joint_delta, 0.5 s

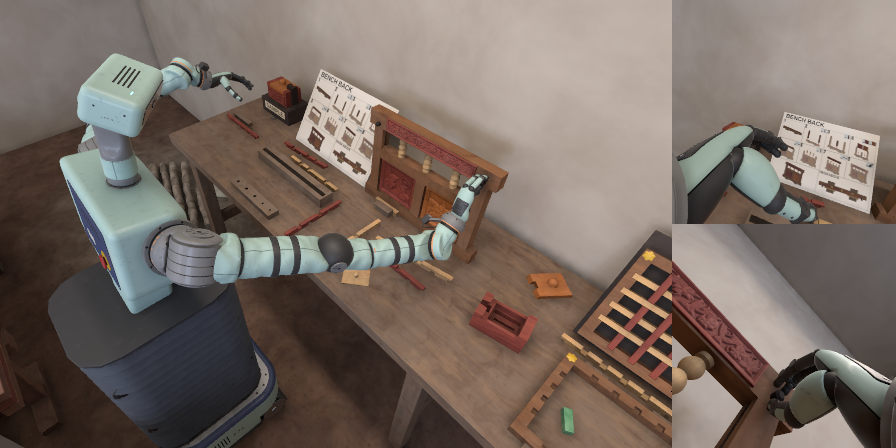R joints 69 32 32 15 -46 61 15, 775 -440 306, 100 1 2, -2 -1 100, 15, tips 13 28 103, 20 56 105, 5 56 105. L joints 24 78 7 119 82 -66 111, 539 328 340, 47 -67 -57, -82 -57 0, 69, tips 12 2 105, 20 -80 106, 5 -81 105. Torso joints 214. Base. Camera -43 -806 1001, 45 53 -72, 76 -66 0

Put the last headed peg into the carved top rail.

R422459499677507406586516t500486502i500502500m500501500 L500501501501501499500501t500500500i500500500m500500500 B500500500
